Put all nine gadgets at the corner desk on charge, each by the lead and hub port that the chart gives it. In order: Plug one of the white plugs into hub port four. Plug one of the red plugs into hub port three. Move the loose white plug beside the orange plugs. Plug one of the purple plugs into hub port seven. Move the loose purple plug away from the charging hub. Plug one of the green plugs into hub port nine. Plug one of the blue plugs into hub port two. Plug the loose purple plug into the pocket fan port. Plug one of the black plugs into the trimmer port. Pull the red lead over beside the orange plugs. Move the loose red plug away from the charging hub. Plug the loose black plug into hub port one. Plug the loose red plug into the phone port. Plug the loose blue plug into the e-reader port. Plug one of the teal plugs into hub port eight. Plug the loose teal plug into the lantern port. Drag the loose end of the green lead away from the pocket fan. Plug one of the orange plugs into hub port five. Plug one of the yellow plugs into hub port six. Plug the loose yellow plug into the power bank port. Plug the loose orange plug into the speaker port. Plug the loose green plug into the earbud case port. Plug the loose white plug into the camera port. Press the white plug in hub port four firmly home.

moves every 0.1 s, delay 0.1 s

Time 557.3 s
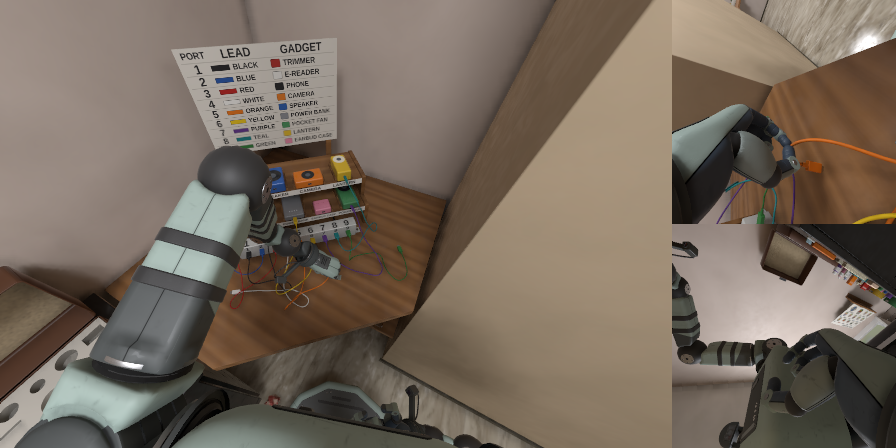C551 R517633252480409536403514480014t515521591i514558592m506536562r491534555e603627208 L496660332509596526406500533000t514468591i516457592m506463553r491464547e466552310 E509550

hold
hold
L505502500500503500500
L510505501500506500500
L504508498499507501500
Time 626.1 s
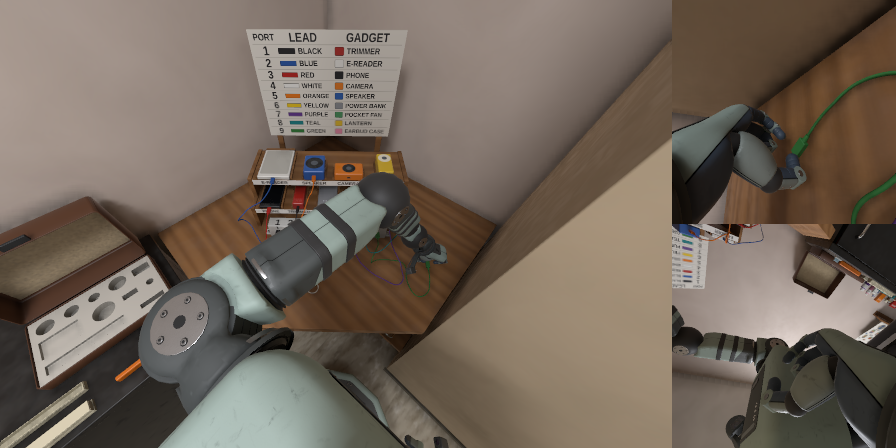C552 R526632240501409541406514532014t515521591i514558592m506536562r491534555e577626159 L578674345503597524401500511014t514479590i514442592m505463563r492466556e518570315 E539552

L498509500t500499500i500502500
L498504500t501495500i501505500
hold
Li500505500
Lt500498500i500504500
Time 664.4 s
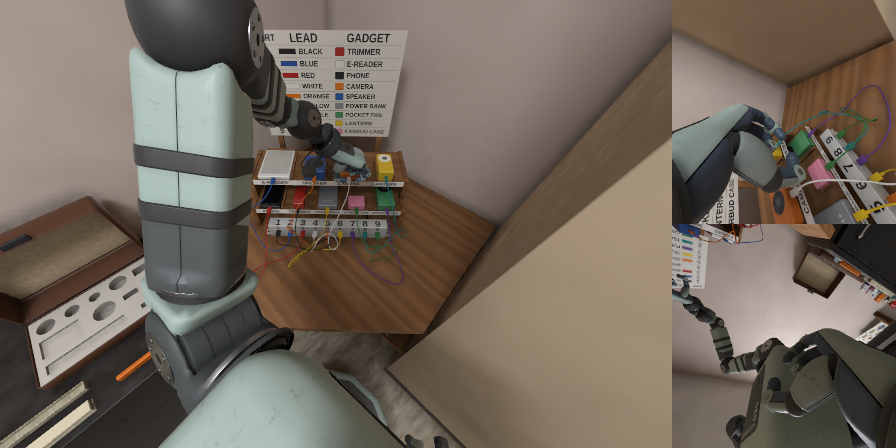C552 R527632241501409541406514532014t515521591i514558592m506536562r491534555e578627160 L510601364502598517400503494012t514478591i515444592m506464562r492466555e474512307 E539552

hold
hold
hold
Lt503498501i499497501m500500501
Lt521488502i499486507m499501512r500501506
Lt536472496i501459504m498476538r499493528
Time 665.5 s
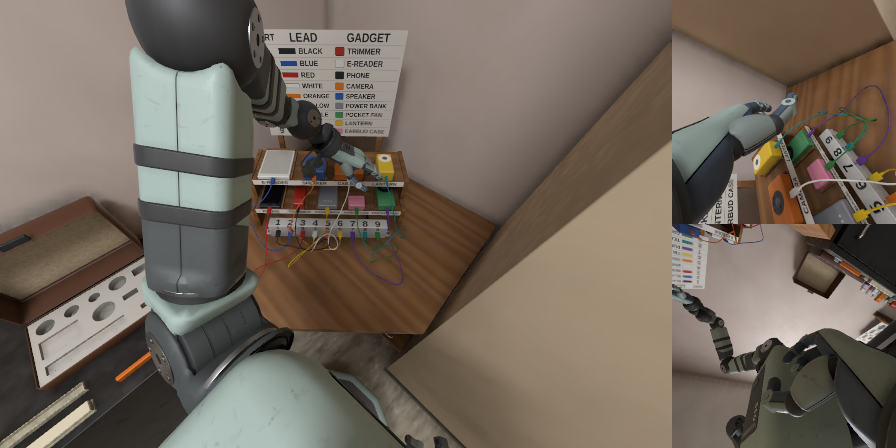C552 R526632240501409541406514532014t515521591i514558592m506536562r491534555e578627159 L510601364502599517400503494029t558426571i519385587m503385598r487400598e474513306 E539552

L499499499t497503504i496518514m500516509r500503502
Lt494517510i492546523m500557512r502537514
Lt485530511i493566518m501581485r504573499
Lt474538503i498560506m502567463r505574469
Lt476533496i501537498m502534460r505548459
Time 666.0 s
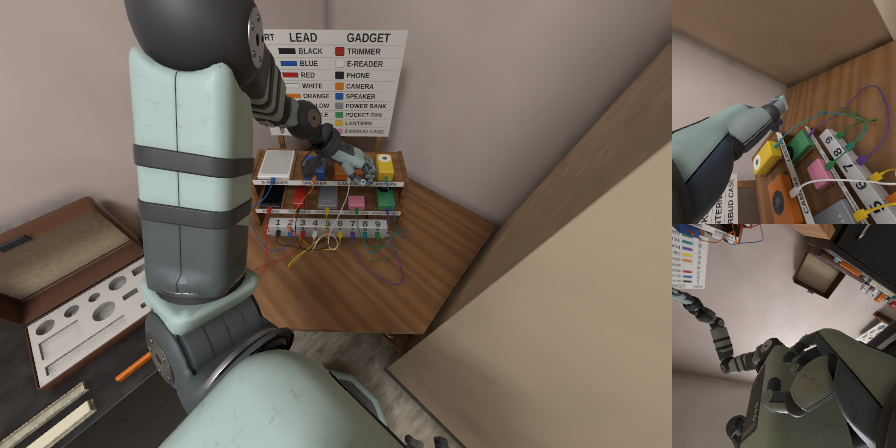C552 R526632240501409541406514532014t515521591i514558592m506536562r491534555e578627159 L510601364502599517400503494000t544429573i514421607m503430603r487419601e474512306 E539552

Lt482522495i501515497
Lt490510496i500507498m500501493
Lt496503497i500505498m500500497r500501494
L497501498500496499500t498502498i500501500r500500496
L492503497499489499500t499501499i500501500r500499496
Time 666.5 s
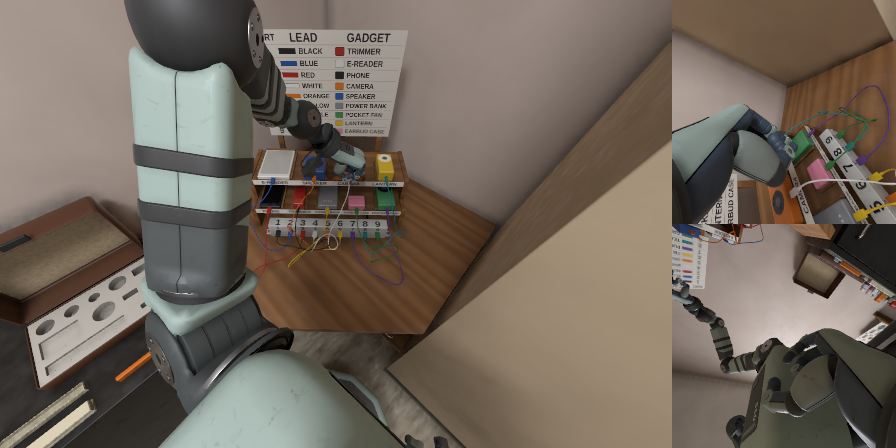C552 R526632240501409541406514532014t515521591i514558592m506536562r491534555e578627159 L510601364502599517400503494000t519461568i514460605m505463563r492467559e474512306 E539552

L487506495498482499500t499501500
L484507494497477499500i500501500
L483508493497475499500i500499500
L483509494498475499500
L483511495498475498500i500499500
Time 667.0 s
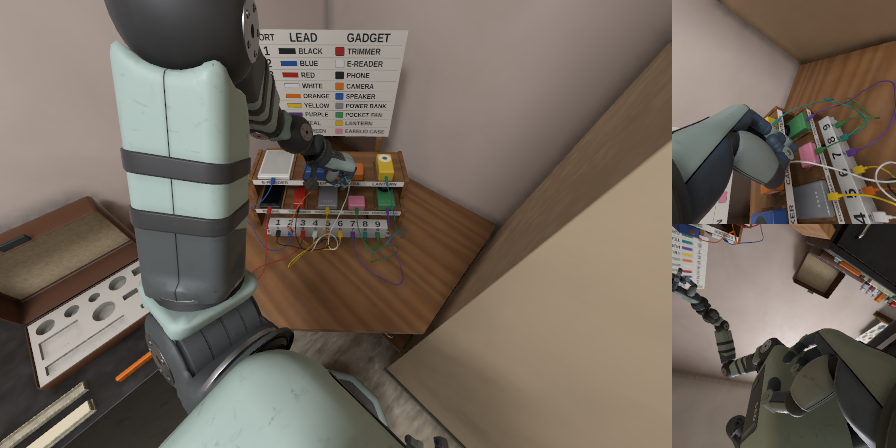C552 R526632240501409541406514532014t515521591i514558592m506536562r491534555e578627159 L504604362499599513407504462000t518463568i515461604m505463562r492466555e475510302 E539552

L484511496498474498500
L484513497498474498500
L484515497499475498500
L484517498500475497500i500499501
L484518500500474497500
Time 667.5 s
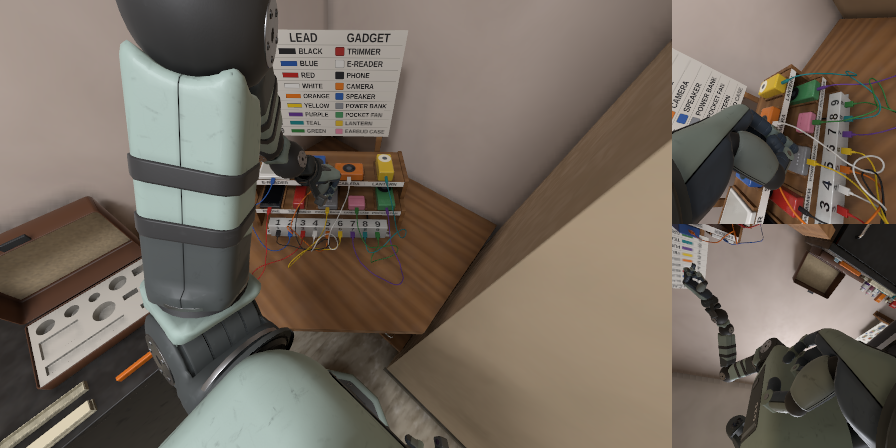C552 R527632241501409541406514532014t515521591i514558592m506536562r491534555e578627159 L495611360498600509434506425000t518463568i515462604m505463562r492466555e479509299 E539552

L485520501500474497500
L486520501501475497500
L487521502501475497500
L488521502501474498500
L488528503501479498500
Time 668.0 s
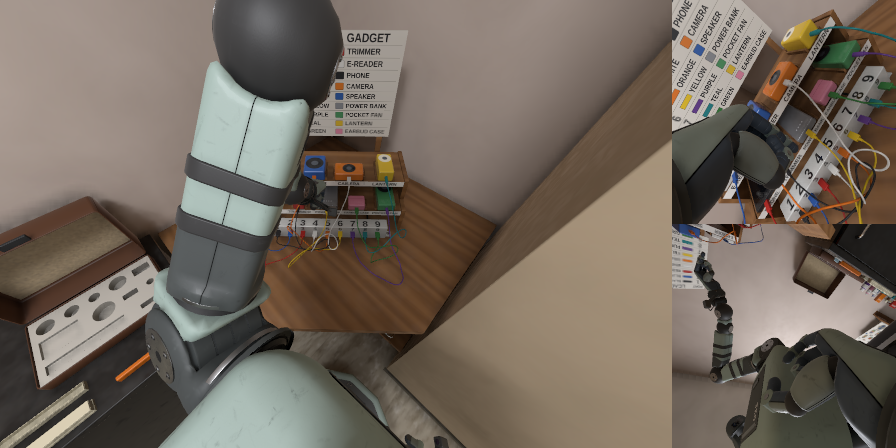C552 R526632240501409541406514532014t515521591i514558592m506536562r491534555e578627159 L488622361500600510475509404000t518463568i515460604m505463562r492466555e491516301 E539552

L488540505501486499500
L488546507501493499500
L491542507
L494529504
L497513501
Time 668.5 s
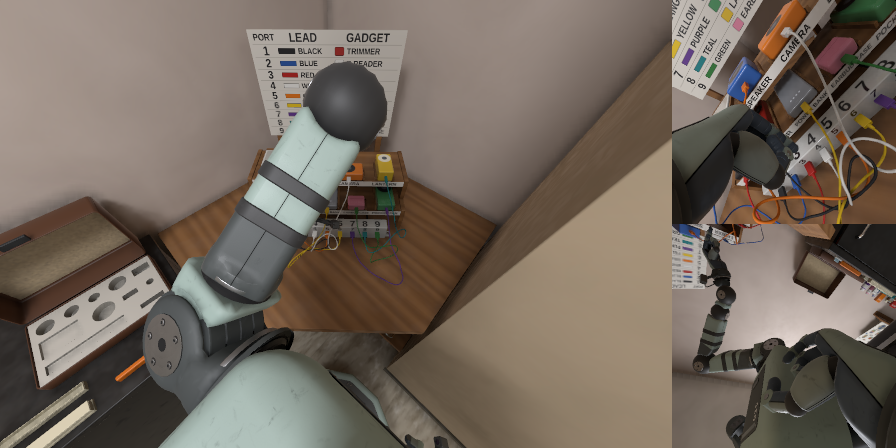C552 R526632240501409542406514532014t515521591i514558592m506536562r491534555e578626159 L483642364500599511497511401000t518463568i515460604m505463562r492466555e502534314 E539552

L499502499
hold
hold
L499510501498503500500e501508506
L499520502497506501500e496517514
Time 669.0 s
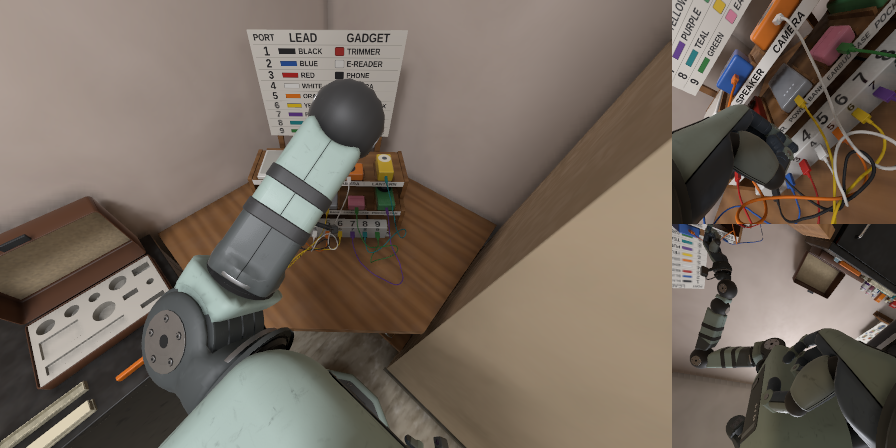C552 R526632240501409541406514532014t515521591i514558592m506536562r491534555e578627159 L482645364500599511498511401000t518463568i515460604m505463562r492466555e503537316 E539552

L499525502498508500500e493521519
L500525501499509500500e493522518
L500524499500506500500
L502521498500503500500
L502515499
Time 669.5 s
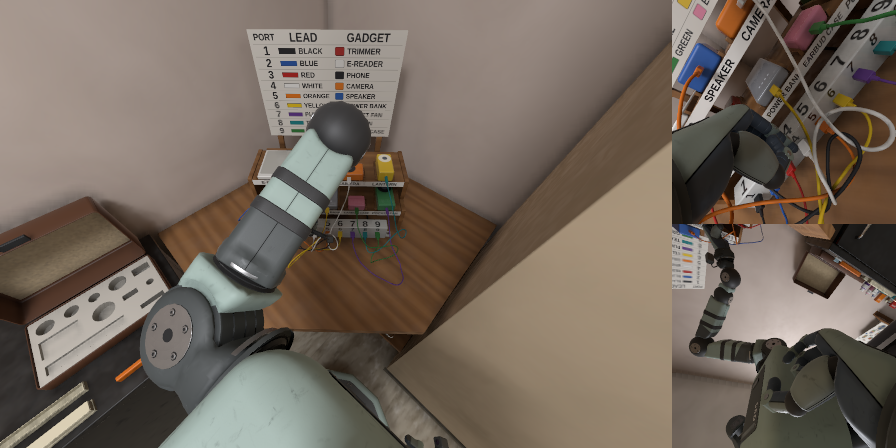C552 R526632240501409542406514532014t515521591i514558592m506536562r491534555e578627159 L483657365501600508485508401000t518463568i515460604m505463562r492466555e501547324 E539552

L501511499
L501506499
hold
hold
hold
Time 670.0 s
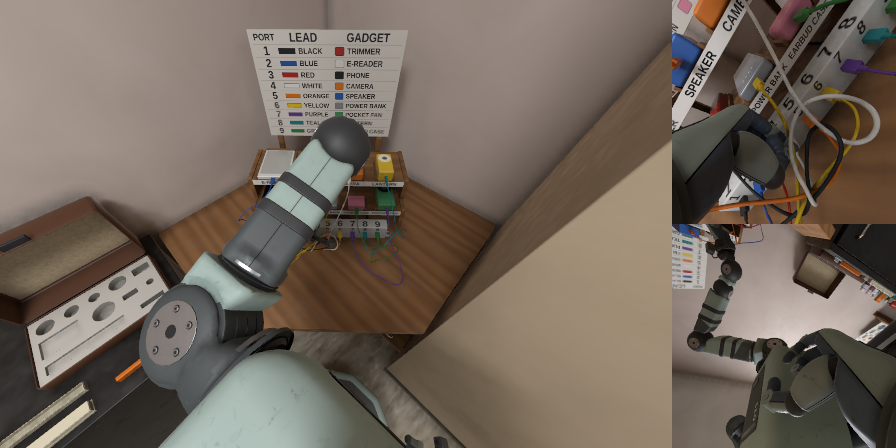C552 R526632240501409541406514532014t515521591i514558592m506536562r491534555e578626159 L484663365501600508484508402000t518463568i515460604m505463562r492466555e501552326 E539552

L499504500501500499500
L498508501
L498508501
L499505502
L500503502
L500501502
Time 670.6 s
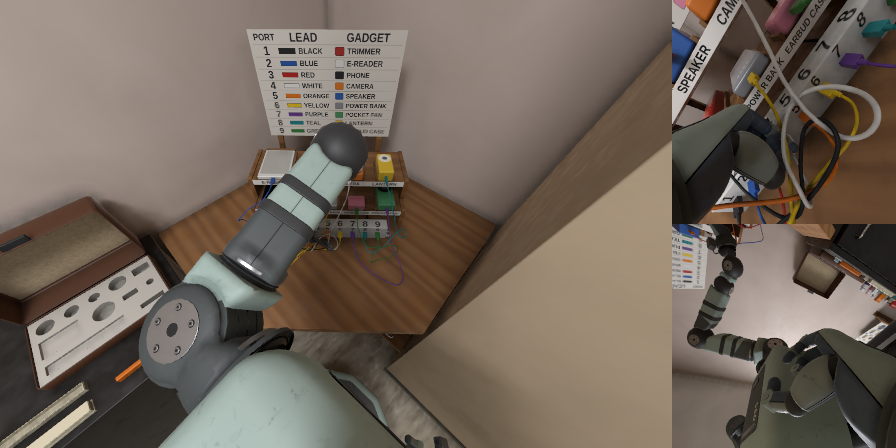C552 R526632240501409541406514532014t515521591i514558592m506536562r491534555e578627159 L483666365502600509484509402000t518463568i515460604m505463562r492466555e501556327 E539552

L500500503
L500499504
Li500501500
hold
hold
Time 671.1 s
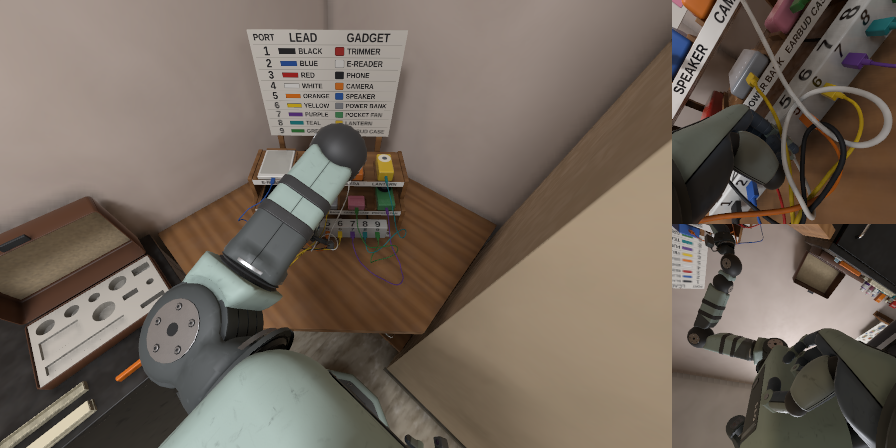C552 R526632240501409541406514532014t515521591i514558592m506536562r491534555e578627159 L484666367502600509484509402000t518463568i515462604m505463562r492466555e500556327 E539552

Li499497501
L499500500i499496501
L499500501
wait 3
L499500502
L499500503i499495502
L499500504
L499500505i498493502
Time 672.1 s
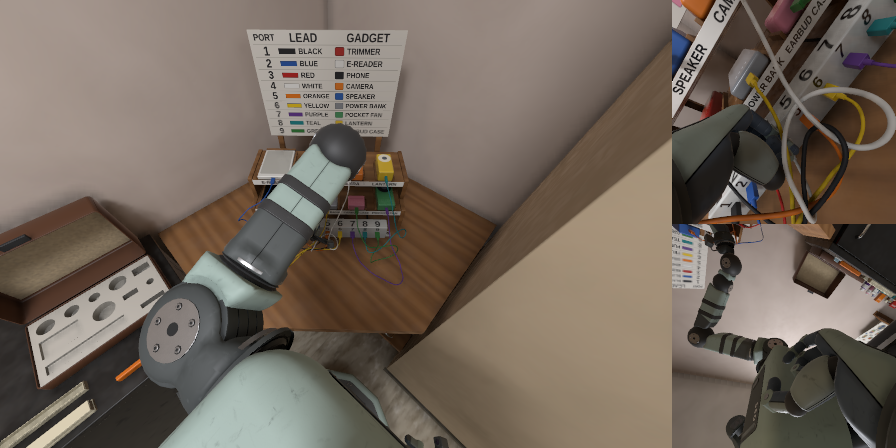C552 R526632240501409541406514532014t515521591i514558592m506536562r491534555e578627159 L484666368502600508484509402000t517463568i515464603m505463562r492466555e500556328 E539552

Li498492503
Li498491503
L499500502i498490503
Li497487504
L499500501501500500500i497485505
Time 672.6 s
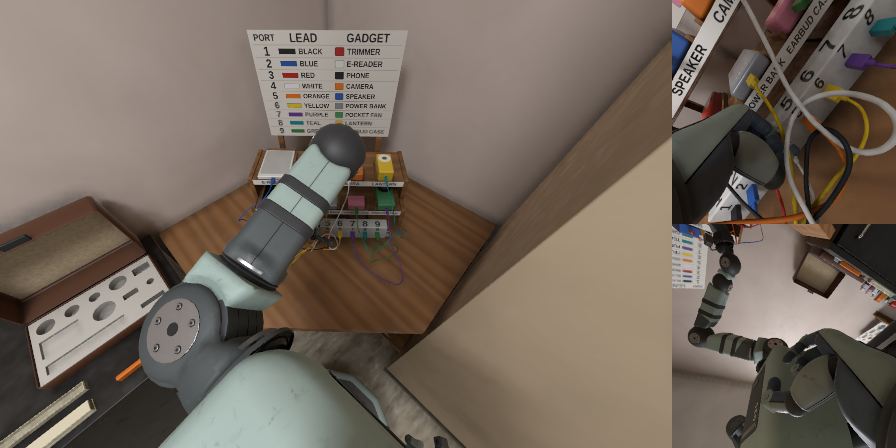C552 R526632241501409541406514532014t515521591i514558592m506536562r491534555e578627160 L484666369502600509484509402000t517463568i515466602m505463562r492466555e500556328 E539552

L498500496503500500500i497484505
L497500492505500499500
L497501492507500499500i497486504
L497502493508500499500i498490502
L497504495508500499500i498490502
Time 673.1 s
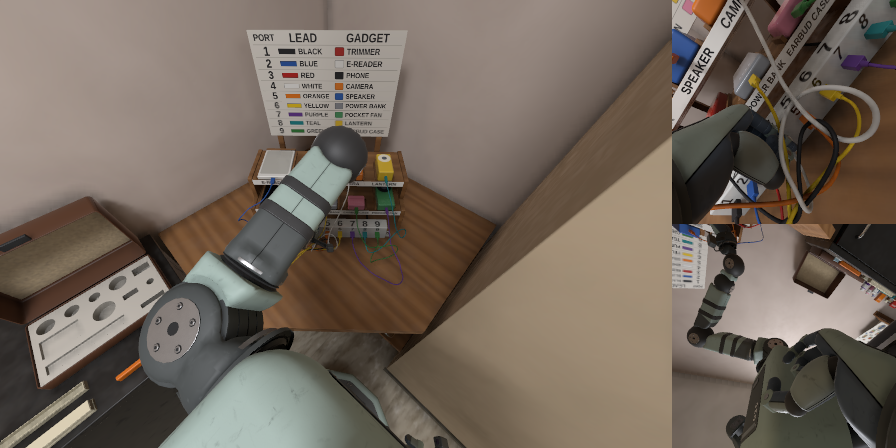C552 R526632241501409541406514532014t515521591i514558592m506536562r491534555e578627160 L483666366503599515485515402000t518463568i514457605m505463562r492466555e501557328 E539552

L498504498508501499500
L499503502506501499500i498493501
L499502505i499494501
L500501507i499495501
L500501508i499494501
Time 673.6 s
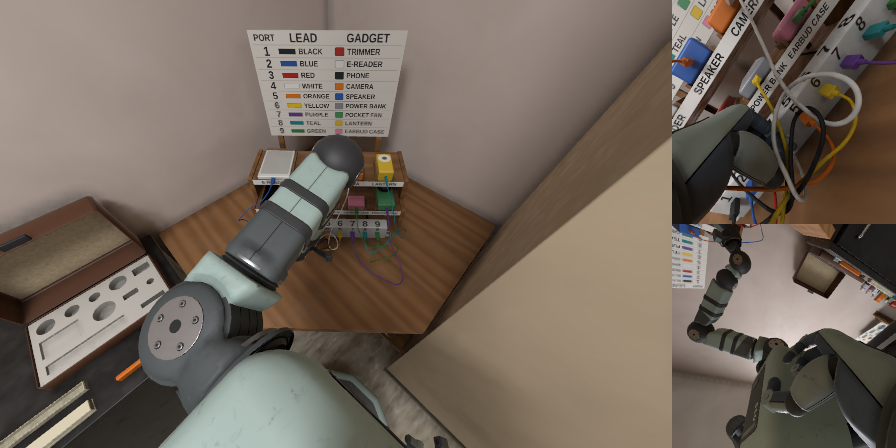C552 R526632241501409541406514532014t515521591i514558592m506536562r491534555e578627160 L483667366505597525484526405000t518463568i514457605m505463562r492466555e500562330 E539552

L500501508i498493502
L500501508
Li498490503
L500501504
L500501503501500500500i497485504
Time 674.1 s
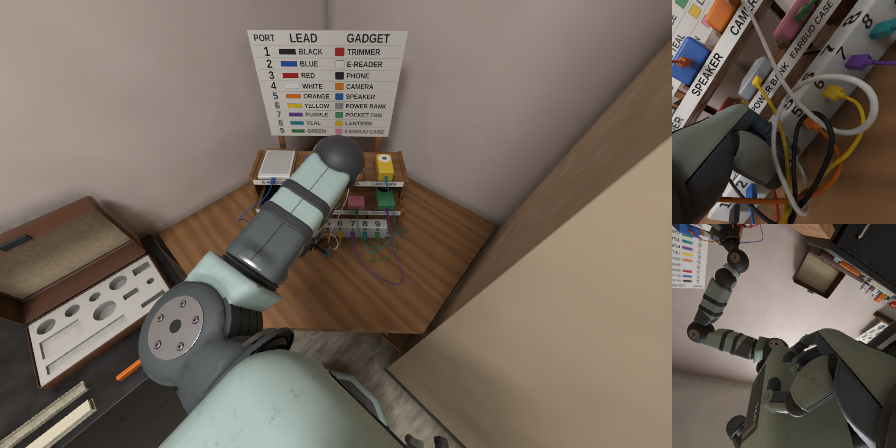C552 R527632241501409541406514532014t515521591i514558592m506536562r491534555e578627160 L484667368505597525484526405000t518463568i515465602m505463562r492466555e500562330 E539552

Li497484505
hold
hold
L499500504i497484504
L499499505i497483505
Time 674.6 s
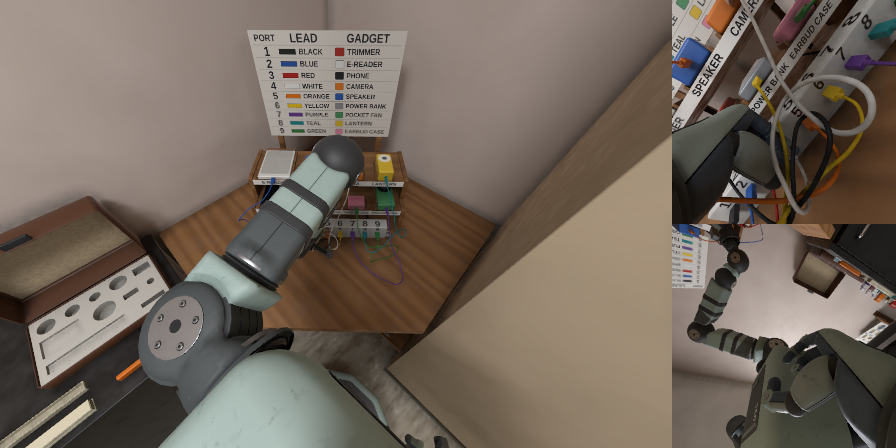C552 R527632241501409541406514532014t515521591i514558592m506536562r491534555e578627160 L484667368504597526484526405000t517463568i515465603m505463562r492466555e500562330 E539552

L499498505i497482505
L499498505
Li496479505
Li496478505
Li496477505
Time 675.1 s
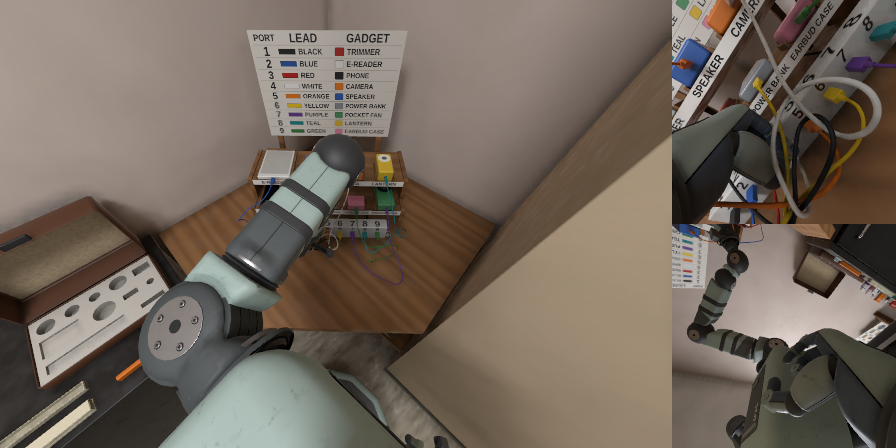C552 R526632241501409541406514532014t515521591i514558592m506536562r491534555e578627160 L484667369504597525484526405000t518463568i515465603m505463562r492466555e500561329 E539552

Li496478505
Li496478504
Li496477504
hold
L497499506i496476504
L496499506i496475504
Li495474504
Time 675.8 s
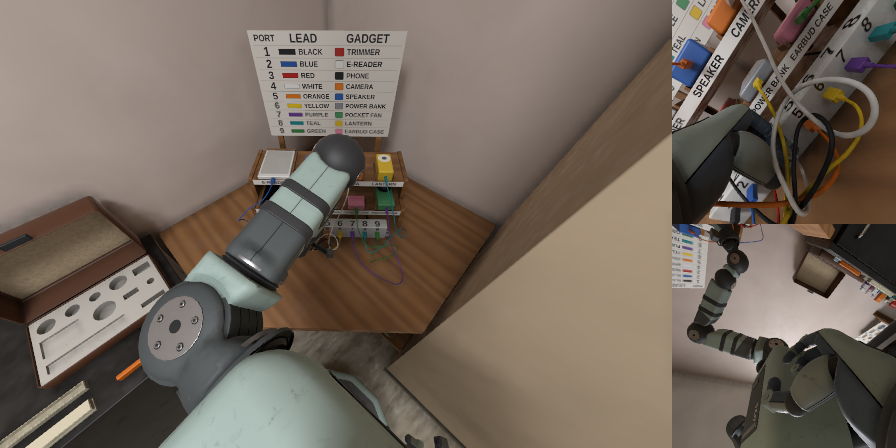C552 R526632241501409541406514532014t515521591i514558592m506536562r491534555e578627160 L484666368505597525484526405000t518463568i515463603m505463562r492466555e500561330 E539552

L496500507
L496500507i495473504
hold
Li495472504
Li495471504
L497500505
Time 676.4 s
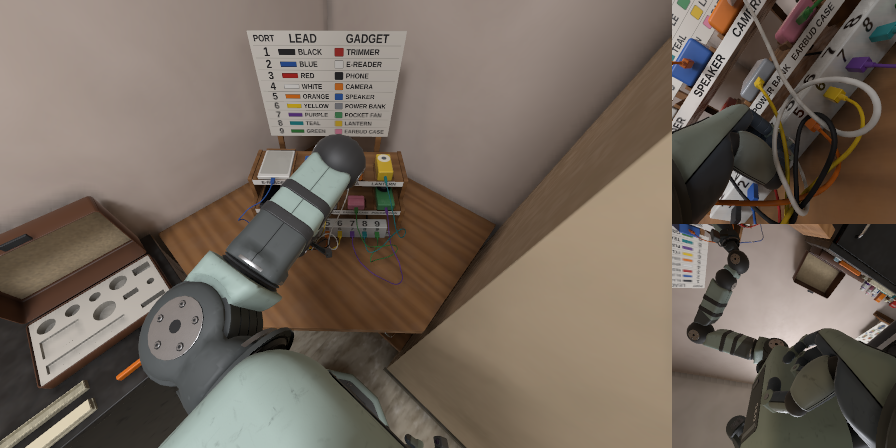C552 R526632241501409541406514532014t515521591i514558592m506536562r491534555e577627160 L483666368505597525484526405000t518463568i515463603m505463562r492466555e500561330 E539552

L497500502i495470504
L498501500i495470503
L498500498i495471503
L499498498499500500500
L498495499497500501500i496475501
